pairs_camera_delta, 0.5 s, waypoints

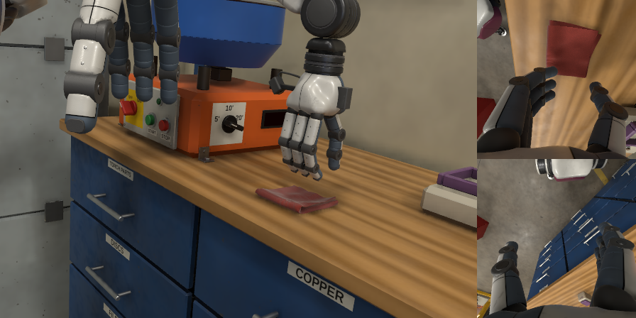R -92 -51 385, -10 96 26, 9 -25 97, 126, tips 0 -75 145, 23 74 147, 0 74 147, -23 74 147. L 114 10 790, -10 96 25, 73 -11 68, 56, tips 0 66 145, 23 -8 146, 0 -8 146, -23 -8 147. Camera 1178, 10 -96 -26

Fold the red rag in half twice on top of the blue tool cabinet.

R: position x=+0 y=+0 z=+0 | L: position x=+3 y=-49 z=-16 grip=+58 thumb thumb_x=+0 thumb_y=+5 thumb_z=+0 index index_x=+0 index_y=-61 index_z=+0 middle middle_x=+0 middle_y=-60 middle_z=+0 ring ring_x=+0 ring_y=-60 ring_z=+0
